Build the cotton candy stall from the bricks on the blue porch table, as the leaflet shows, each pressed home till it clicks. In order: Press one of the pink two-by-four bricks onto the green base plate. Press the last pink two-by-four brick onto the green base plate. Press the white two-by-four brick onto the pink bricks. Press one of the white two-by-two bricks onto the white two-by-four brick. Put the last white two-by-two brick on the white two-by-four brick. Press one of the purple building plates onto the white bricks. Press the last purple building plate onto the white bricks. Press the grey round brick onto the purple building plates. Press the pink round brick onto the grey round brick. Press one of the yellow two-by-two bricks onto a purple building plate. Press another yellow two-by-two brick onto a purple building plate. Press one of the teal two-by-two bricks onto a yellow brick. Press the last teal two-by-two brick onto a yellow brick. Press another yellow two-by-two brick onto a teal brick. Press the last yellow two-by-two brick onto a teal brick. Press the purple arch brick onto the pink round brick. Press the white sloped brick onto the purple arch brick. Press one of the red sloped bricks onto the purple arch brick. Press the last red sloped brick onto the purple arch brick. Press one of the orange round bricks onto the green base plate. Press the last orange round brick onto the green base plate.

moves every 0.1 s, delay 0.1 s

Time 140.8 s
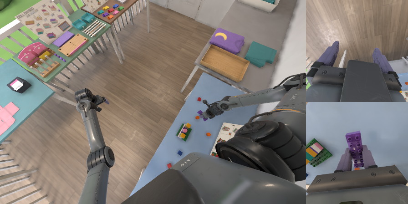C571 R603718296501600500587500549030e635579294 L398690311500600500585500553094e438632230

R465474473500528501500
R465479473500529500500
R465485473500529500500
R464494472500529500500
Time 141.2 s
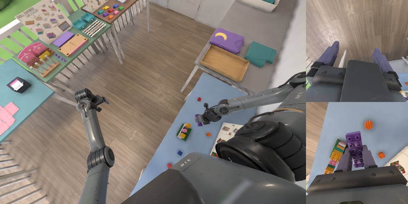C571 R588706284500600500600500507030e636576295 L398690311500600500585500553094e438632230

R464501472500529500500
R465505473500528500500
R468507476500526500500e488537497
R476510482500520500500e488531498
